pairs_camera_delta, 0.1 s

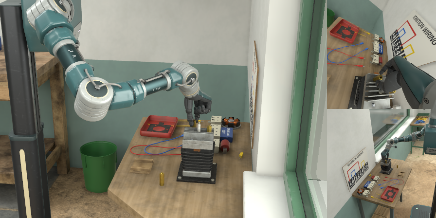R 105 40 1706, 0 94 35, 52 -30 80, 10, tips 15 29 125, 15 64 125, 7 44 70, -10 40 64, -22 39 57. Base. Camera 829, 0 -93 -36

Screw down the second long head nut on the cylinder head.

position x=+1 y=+1 z=-2 rotation rx=+0.2 ry=-25.4 rz=-9.1 grip=-1 thumb thumb_x=-1 thumb_y=-1 thumb_z=-1 index index_x=+0 index_y=+0 index_z=+0 middle middle_x=+0 middle_y=+1 middle_z=+2 ring ring_x=+0 ring_y=+0 ring_z=+2 little little_x=+0 little_y=+0 little_z=+1 | base forward=+0 left=+0 turn_left=+0.0
